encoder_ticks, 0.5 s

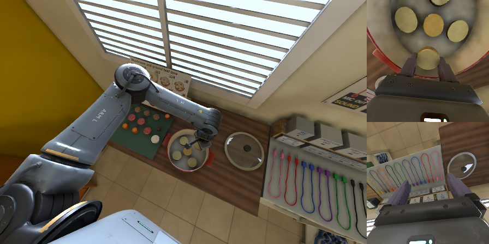R joints -10 135 5 103 -69 41 117, 413 -490 1196, 0 0 -100, 0 100 0, 94. L joints 89 13 -113 96 -67 -3 131, 428 38 871, 0 0 -100, 66 75 0, 53. Torso joints 765. Base. Head 29 64. Camera 214 30 1557, 38 21 -90, 48 -88 0
1932,3583,2102,3217,1261,2510,3376,94,3058,2194,766,3142,1281,2009,3544,53,765,0,0,2048,2373,2776

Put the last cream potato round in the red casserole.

1933,3583,2102,3217,1261,2511,3376,94,2994,2170,721,3068,1342,1973,3500,49,765,0,0,2048,2373,2776
